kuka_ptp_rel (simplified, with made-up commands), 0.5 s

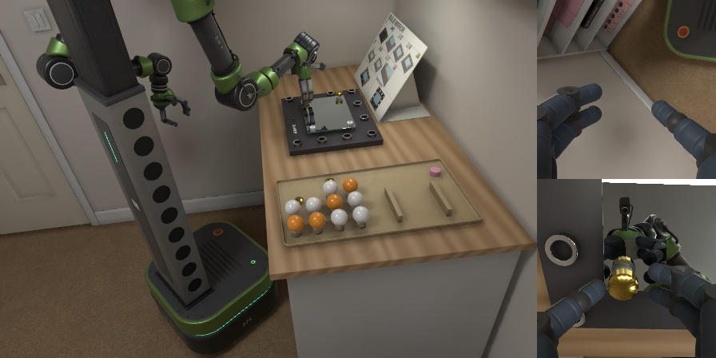R joints -8 9 91 31 -75 127, 554 -105 867, -1 -1 -100, -52 -86 1, 38, tips 0 -28 144, 12 28 146, -12 28 146. L joints -1 -51 132 0 -97 1, 164 220 842, 39 0 -92, -92 0 -39, 46, tips 0 32 145, 12 -31 147, -12 -30 147. Torso joints 692. Base. Camera -439 -1171 1594, 46 65 -61, 75 -65 -12

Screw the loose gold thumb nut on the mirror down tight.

R: PTP_REL {A1 0.23, A2 9.33, A3 -13.24, A4 3.30, A5 -26.94, A6 -39.56}
R: GRIP(24.9)
R: SET_thumb({thumb_x 0.0, thumb_y 2.2, thumb_z 0.0})
R: SET_index({index_x 0.0, index_y -1.9, index_z 0.2})
R: SET_middle({middle_x 0.0, middle_y -1.9, middle_z 0.2})
L: GRIP(45.7)
